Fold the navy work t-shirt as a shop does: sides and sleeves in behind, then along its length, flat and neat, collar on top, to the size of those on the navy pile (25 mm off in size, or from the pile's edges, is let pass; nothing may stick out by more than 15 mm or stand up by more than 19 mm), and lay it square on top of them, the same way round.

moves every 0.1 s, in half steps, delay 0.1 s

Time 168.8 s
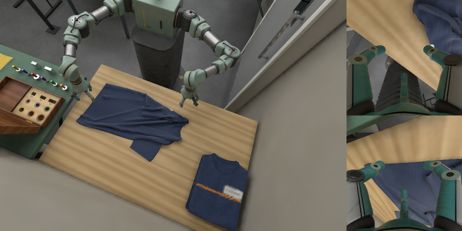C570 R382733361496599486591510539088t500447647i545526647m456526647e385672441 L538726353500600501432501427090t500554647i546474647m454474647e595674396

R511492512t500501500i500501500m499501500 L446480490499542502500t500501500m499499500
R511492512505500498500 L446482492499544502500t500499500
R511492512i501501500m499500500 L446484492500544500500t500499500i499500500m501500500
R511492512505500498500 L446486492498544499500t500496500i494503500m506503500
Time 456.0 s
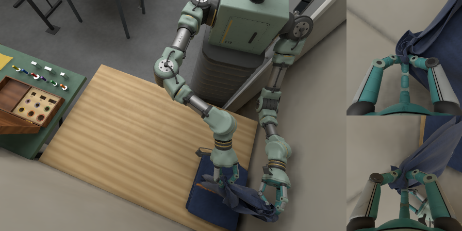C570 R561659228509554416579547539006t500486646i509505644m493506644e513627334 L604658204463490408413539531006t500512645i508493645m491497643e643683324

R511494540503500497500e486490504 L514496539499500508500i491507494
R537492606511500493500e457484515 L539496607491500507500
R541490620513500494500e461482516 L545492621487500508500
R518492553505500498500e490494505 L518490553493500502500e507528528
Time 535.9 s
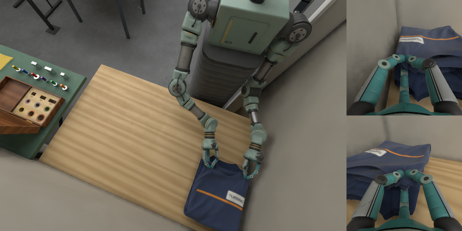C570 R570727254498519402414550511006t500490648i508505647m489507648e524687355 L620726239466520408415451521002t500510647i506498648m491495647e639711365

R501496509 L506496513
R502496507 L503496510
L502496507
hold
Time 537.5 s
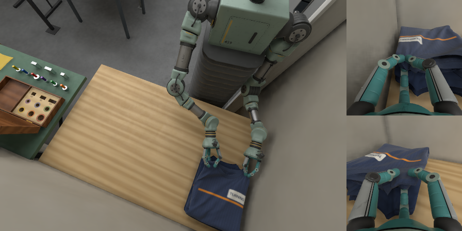C570 R570722254498519402414550511038t500472647i523513646m477513646e521685355 L621726241466520408415451521002t500510647i506498648m491495647e640712366

R494496504t500499500i502501500m498501500
R489496507t500503500
R485498507t500502500m502499500
R482498509
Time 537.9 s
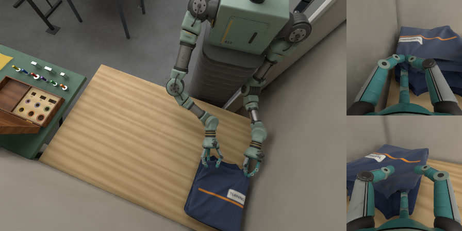C570 R569721254498519402414550511048t500468646i528516646m472516646e520685355 L621726241466520408415451521002t500510647i506498648m491495647e640712366

R482496509
R486496510
R489496507
hold
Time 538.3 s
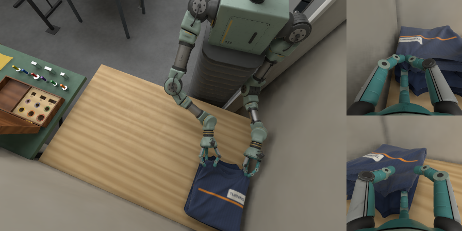C570 R566721255498519402414550511047t500469647i527516646m473515646e517685356 L621726241466520408415451521002t500510647i506498648m491495647e640712366

hold
hold
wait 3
L498488499
L497482497t500491495i487506491m513507492
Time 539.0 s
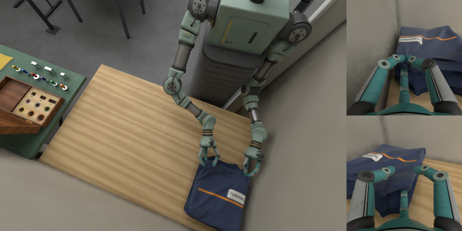C570 R566721255498519402414550511047t500469647i527516646m473515646e517685356 L621726241466520408415451521002t500510647i506498648m491495647e640712366

L497480497t500500498i498500496m504502497
Lt500507499i507494498m495497499e512498491
L499492502t500502500i503496499m499499500e525500494
L499486502t500510501i511492500m491495500e519500494
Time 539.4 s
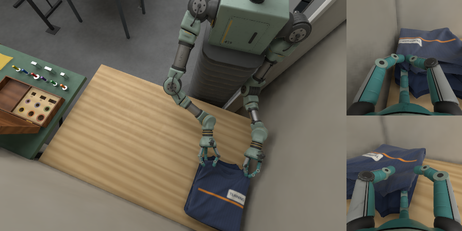C570 R566721255498519402414550511047t500469647i527516646m473515646e517685356 L620724240466520408415451521010t500514646i510494646m488493646e641712365

L500478500t500515501i516491501m486492500e499498491
L498478499t500516501m486492500
Lt500510500
hold
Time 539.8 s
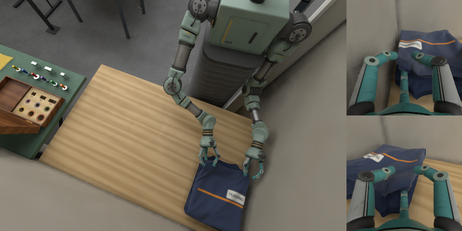C570 R566722255498519402414550511047t500469647i527516646m473515646e517685356 L620721240466520408415451521041t500529647i524486647m475486647e640712365

L496496505m499499500
L493496508
L490496511
L488496515
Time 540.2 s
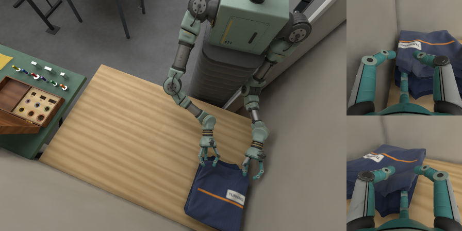C570 R566721255498519402414550511047t500469647i527516646m473515646e517685356 L619721241466520408415451521044t500530647i526485647m474485647e640712366

L488496517
L492498518
L496498518
L500496517
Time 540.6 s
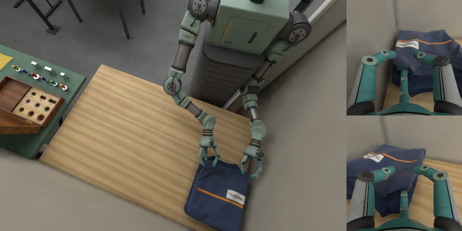C570 R566721255498519402414550511047t500469647i527516646m473515646e517685356 L618721244466520408415451521044t500530647i526485647m474485647e638712368

hold
L501496509
hold
hold
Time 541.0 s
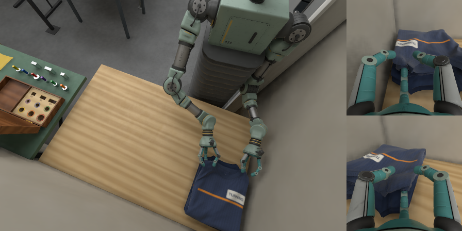C570 R566721255498519402414550511047t500469647i527516646m473515646e517685356 L618721245466520408415451521044t500530647i526485647m474485647e638713370

hold
hold
hold
L499498502
L500498500
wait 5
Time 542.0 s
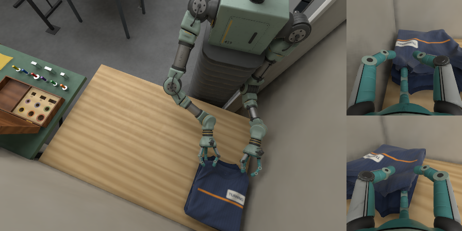C570 R566721255498519402414550511047t500469647i527516646m473515646e517685356 L618721244466520408415451521044t500530647i526485647m474485647e638713369

R500498506 L502498501
R503498510 L507500498
R505498517 L512502496
R509500522 L517506495t500501500i501499500m499500500
R511502529 L516510501
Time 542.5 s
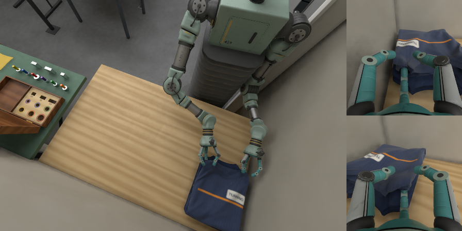C570 R567722257498519402414550511047t500469647i527516646m473515646e517686357 L620722244466520408415451521044t500530647i526485647m474485647e640713369

R512506534t500499500m499501500 L516514510t500502500m499499500
R511506536e499508510 L512512519t500501500
R509508535t500498500i501501500m498501500 L512508525t500502500i501499500m499499500
R508506537 L511500529
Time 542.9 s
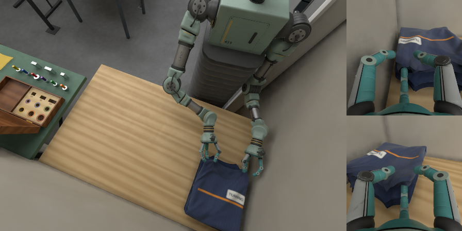C570 R569723262498519402414550511048t500468647i527516646m472516646e516688360 L622725246466520408415451521047t500532647i527484647m473484647e643714371

R508504537t500498500i502501500m498501500 L510498531t500502500i502499500m498499500
R510502537 L510498533
R508498537t500497500i503501500m498501500 L508496532i502499500m498499500
R509492535m498501500 L508492532t500501500
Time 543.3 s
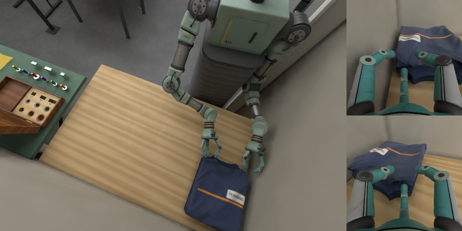C570 R570724268498519402414550511052t500466647i529517646m470517646e515690363 L624725251466521408415451521051t500533647i529483647m471483647e644715375

R508486532t500497500i503502500m497502500 L507486530t500501500
R509480529m498501500 L505484529t500501500m499500500
R506478525t500498500m498501500 L502484524
R504480518 L502486520
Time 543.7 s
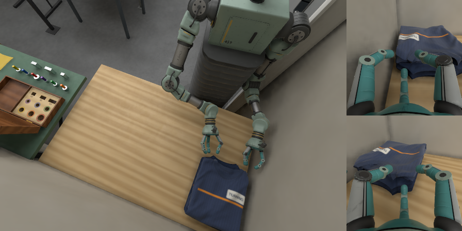C570 R572722273498519402414550511058t500463647i532519646m468519646e514692365 L625723255466520408415451521053t500534647i530483647m470483647e644716380

R502484511 L502490513
R502488507 L499492508
hold
hold
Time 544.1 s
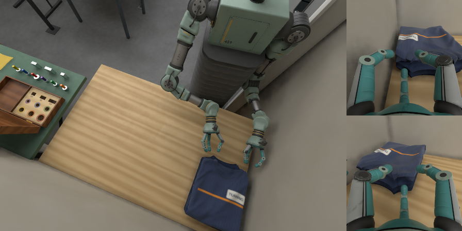C570 R572720274498519402414550511060t500462647i532519646m467519646e513692365 L625722257466520408415451521053t500535647i530483647m470483647e644716381

hold
R500496500503500499500 L500494500499502497500t500501500i502499500m499499500
R499492496505500498500 L497490497498502493500t500504500i503498500m497498500
R496484488510500495500 L494482492498504489500i504498500m496498500
R494480481515502493500i501500500 L490474486497508484500m497498500
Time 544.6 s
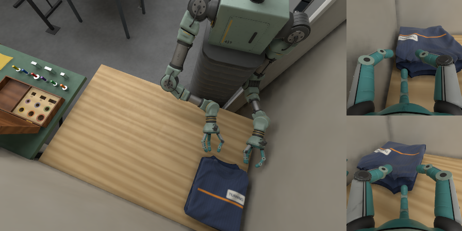C570 R572719274498522402415550513060t500462647i532519646m467519646e513691365 L625721256465521408414454522058t500537647i532481647m468482647e644716380

R490476473520502490500 L486468480495510479500t500505500i505497500m495497500e506494466
R490476467523502489500 L483466477494512475500t500503500i503498500m497498500e509494461
R489478464524500487500 L479470474492512474500t500508500i507496500m494496500e511492457
R488482462524500485500t500499500i501501500m499501500 L480474472493514472500t500503500i503498500m497498500e516490455
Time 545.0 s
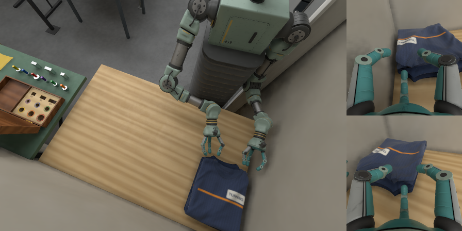C570 R570716268499533406418554520060t500462647i533519646m467519646e511686360 L622716252463523410410466529068t500542647i536479647m464479647e646715375

R487488459526500486500 L478482471493514472500t500509500i508496500m492496500e518488453
R485490457526502486500 L477484469495514473500t500503500i503498500m497498500
R486496455525502488500 L475490468495514473500t500510500i509495500m491495500
R485498452525502488500t500499500m499500500 L474492465497514473500t500503500i503498500m497498500
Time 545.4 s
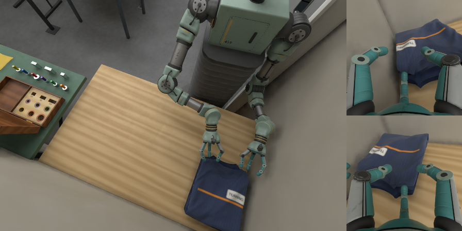C570 R568716261502547412423557529062t500461647i534520646m466520646e510679354 L618714247459526412409482537082t500549647i542475647m458476647e649713367

R485502450525502488500 L473492463497514473500t500511500i509495500m491495500
R485504450525502488500 L473494463497516473500t500504500i503498500m497498500
R485514457521502488500 L474498465496514475500t500510500i509495500m491495500
R488522462518500489500 L479506469497512478500
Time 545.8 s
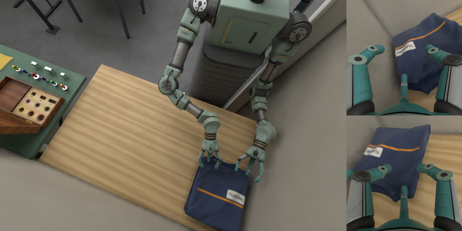C570 R565717253504559419427557538063t500460647i534520646m466520646e512672348 L613714240456530415411497545098t500558647i549472647m451472647e652710359

R492538474 L484524478498508487500i505497499
R493546485 L493544485
R498546495 L496546492499502497500
R498532499 L498536499
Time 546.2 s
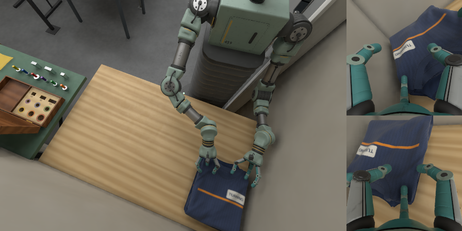C570 R564725249506563422429557540063t500460647i534520646m466520646e515671347 L611720237455532417412503548109t500563647i554469646m446469647e653708355

R499516502
L501506503
Lm498499499
Rm498502501
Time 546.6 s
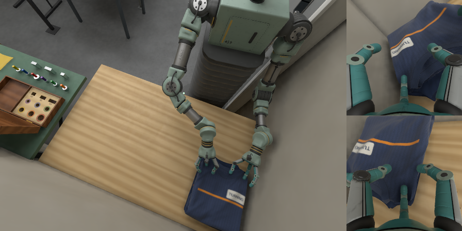C570 R564727249507563422429557540062t500460647i534520646m467518646e516672347 L611722237455532417412503548108t500563647i554469646m448469647e653708355

hold
Rm497503501 L499498502m496499499
R499500504 Lm495498499
Rm497504501 L501498504
R500500506 L502498507m494498499
R500500511m496504501 L503498510
R503500516 L506498513
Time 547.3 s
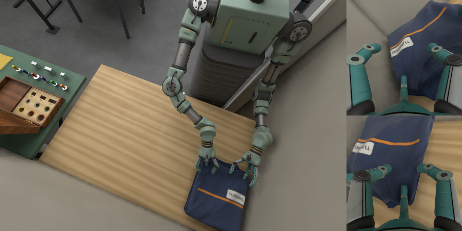C570 R564727249507563422429557540061t500460647i534520646m468518646e516672347 L611722237455532417412503548109t500563647i554469646m447469646e653708355

R504500520m495505501 L507498517m494498500
R505500523 L508498520
R504500525m494505501 L508498520m493499500
R504500525m493505501 L508498520e499506510
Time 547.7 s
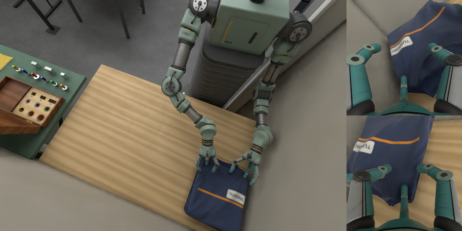C570 R565727251506562422429557540061t500460647i534520646m468519646e515674348 L612722239455532417413503548110t500563647i554469646m446468647e655709358

R505500523 L507498517
R504500518m493505501 L505498515m494500499
R504500514m493505501
Rm492505501 L502500507
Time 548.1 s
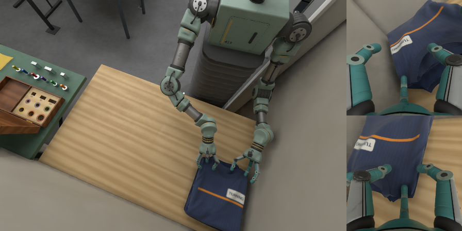C570 R566727254506562422429557540062t500460647i534520646m467520647e514675349 L613722241455532417413503548110t500563647i554469646m446468647e655710360

Lm494500499
R500500506
Rm492504500 L501498504
hold
Rm492504500 Lm493501499
Rm492504501
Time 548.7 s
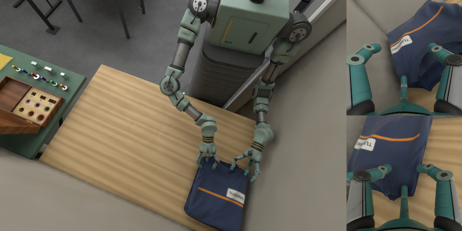C570 R566727255506562422429557540063t500460647i534520646m466520646e514675350 L614722242455532417413503548110t500563647i554469646m446469647e655710360

hold
Lm493500498
hold
R501498504 L499496504
R501492504 L499492504
R501482504 L499482504
R501472503m493504501 L499470502
R499464497 L497462497m496500500
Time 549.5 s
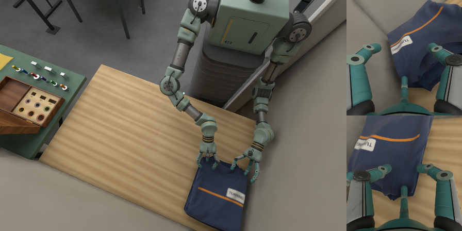C570 R566726255506563422429557540065t500460647i534520646m462522647e513674349 L614721242455532417413503548112t500563647i554469646m442469646e655710360

R497462490m498502500 L493458491m500500501
R495464479m503498500 L488464481m504500501
R493470466m506497499 L481470468m506500501
R490482454m506496499 L478482459
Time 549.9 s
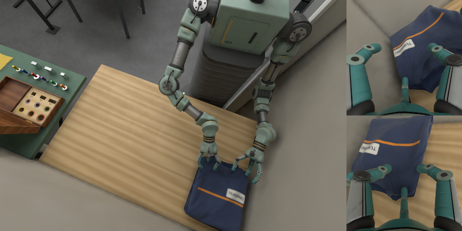C570 R565720252506562422429557540066t500460647i534520646m461522647e513670347 L612715239455532417412503548111t500563647i554469646m443469646e654709356

R489496452 L478496454
R490512461 L482510462
R494526475 L488524475
R495534490 L493532489e486492487
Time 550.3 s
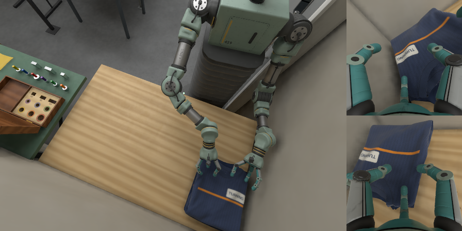C570 R564720245506563422429557540063t500460647i534520646m465520646e517668344 L609716232455532417412503548110t500563647i554469646m445468646e651705350

R498536499 L498536499
R499532504 L499530504
R499524504 L501524503
R499514502 L499514502
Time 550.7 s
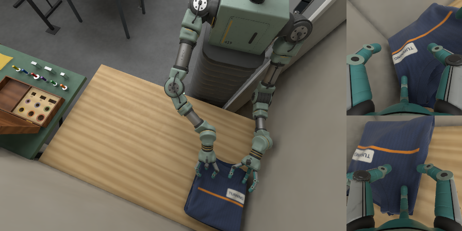C570 R564727244506563422429557540062t500460647i534520646m467518646e520670344 L609722231455532416412503548108t500563647i554469646m448469647e650705350

Rm499502501
Rm498503501 Lm495500500
Rm496504501 Lm494499500
Rm495505501 Lm493499500
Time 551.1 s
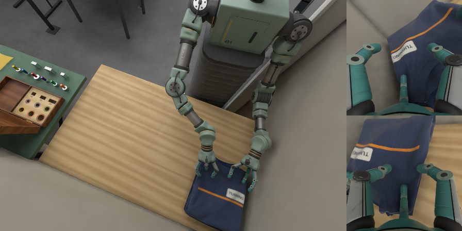C570 R564727244507563423429557540060t500460647i534520646m469517646e520670344 L609723231456532416412504548107t500563647i554469646m450469647e650705350

Lm492499499
R499502502m494506502 L499502502m491499499
R499502504 L501502504m490499499
R501502509m493506502 L502502507m489499499
R503504516m493506501 L505504515m489499499
R505504523m492507501 L509504522m488499499
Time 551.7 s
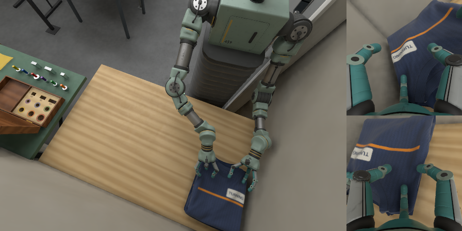C570 R564727244506563422429557540060t500460647i534520646m469518646e520671345 L609722232455532416412504548107t500563647i554469646m449469647e650706350

R507504530 L512504527m487499498
R506502532m490508501 L513504530
R505504529 L510504527m485498498
R505504523m489509501 L508504520m485498497
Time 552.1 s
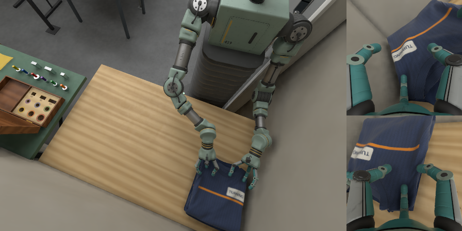C570 R565727248506562422429557540060t500460647i534520646m469518646e517672346 L610723235455531416413504548108t500563647i554469646m449469647e652707354

Rm489509501
Rm488509501 Lm485499497
Rm487509501
hold
Rm486510501 Lm485498497
